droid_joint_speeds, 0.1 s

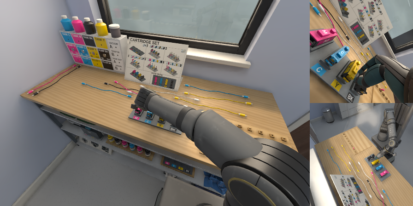R joints -36 10 22 101 -47 66 77, 383 289 94, 2 -18 -98, 100 -6 4, 6, tips 13 28 105, 12 55 106, 5 37 63. Torso joints 380. Base. Camera 15 189 553, 65 25 -72, 36 -93 0

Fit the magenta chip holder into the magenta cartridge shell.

[0.44, -0.50, -0.30, 0.45, 0.38, -0.55, -0.55, 0.95, 0.000, 0.000, 0.000, 0.008, -0.012, 0.003, 0.000, 0.000, 0.000, 0.000, 0.000, 0.000, 0.00]
